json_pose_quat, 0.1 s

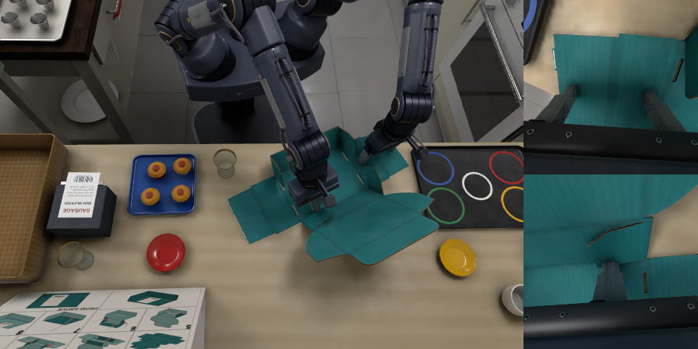R 614 -10 26, 29 14 -95, 14 -99 -10, 0. L 519 217 15, 0 0 -100, 14 -99 0, 90. Base. Camera 834 -274 875, -37 17 -91, 32 94 5
{"right": {"position": [0.614, -0.010, 0.026], "rotation": [0.062, -0.984, -0.060, -0.153], "gripper": 0.000}, "left": {"position": [0.519, 0.217, 0.015], "rotation": [0.000, 0.997, 0.071, -0.002], "gripper": 0.090}, "base": [0.000, 0.000, 0.000]}

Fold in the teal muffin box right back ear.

{"right": {"position": [0.591, -0.016, 0.045], "rotation": [0.053, -0.989, -0.073, -0.116]}, "left": {"position": [0.520, 0.217, 0.007], "rotation": [0.001, 0.997, 0.071, -0.001]}}
